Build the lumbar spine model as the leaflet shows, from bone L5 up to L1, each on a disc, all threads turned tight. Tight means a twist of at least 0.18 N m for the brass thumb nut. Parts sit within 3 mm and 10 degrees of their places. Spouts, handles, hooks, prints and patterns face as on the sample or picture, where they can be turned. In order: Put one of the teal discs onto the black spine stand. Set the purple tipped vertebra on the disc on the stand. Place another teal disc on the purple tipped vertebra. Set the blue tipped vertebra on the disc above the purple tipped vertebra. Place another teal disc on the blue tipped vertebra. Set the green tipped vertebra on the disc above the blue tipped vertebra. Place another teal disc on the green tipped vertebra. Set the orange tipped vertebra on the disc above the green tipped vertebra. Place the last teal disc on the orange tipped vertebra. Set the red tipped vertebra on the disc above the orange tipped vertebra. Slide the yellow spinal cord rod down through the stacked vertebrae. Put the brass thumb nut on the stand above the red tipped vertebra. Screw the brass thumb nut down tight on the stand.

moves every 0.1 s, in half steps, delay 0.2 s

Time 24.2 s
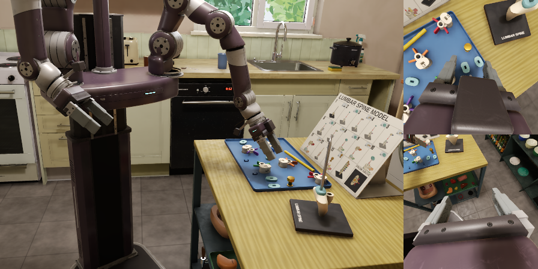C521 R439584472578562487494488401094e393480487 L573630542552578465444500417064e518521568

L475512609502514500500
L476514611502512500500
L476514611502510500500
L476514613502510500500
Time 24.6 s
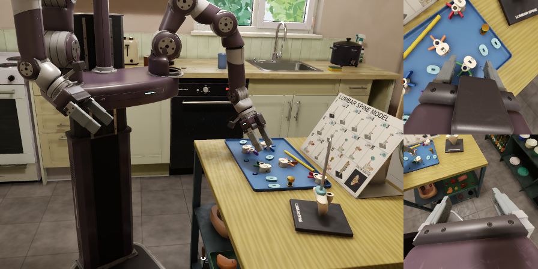C521 R438584472578562487494488401094e393480487 L568633565548578460435501424067e520522587

L478512612502510500500
L477514608502510500500
L480516598502508500500
L485520577504506501500
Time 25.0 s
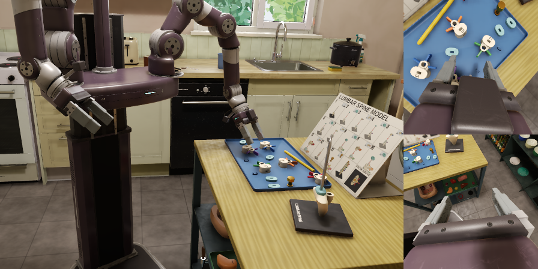C521 R438584472577562487494488401094e393480487 L562636588545578456430501429067e519525606

L494524543504504501500
L498522516
hold
hold
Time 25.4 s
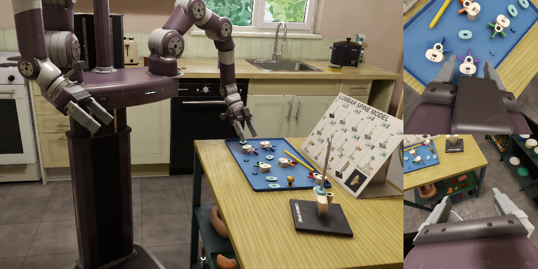C521 R438584472577562487494487401094e393480488 L559641601543578455427500432067e518530614

hold
L500498500
L500504500
L500514498500498498500
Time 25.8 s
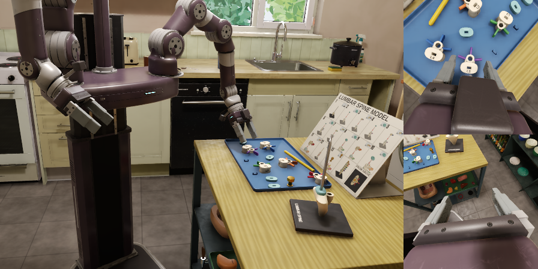C521 R438584472577562487494487401094e393480488 L559641602543579456427501432067e518531614

L500526498
L500540498500498500500
L500544498
L498536498
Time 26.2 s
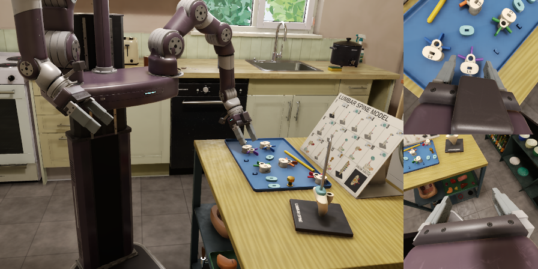C521 R438584472577562487494487401094e393480488 L560647602544578456428501431067e518536614

L498522498
L498510498
hold
hold
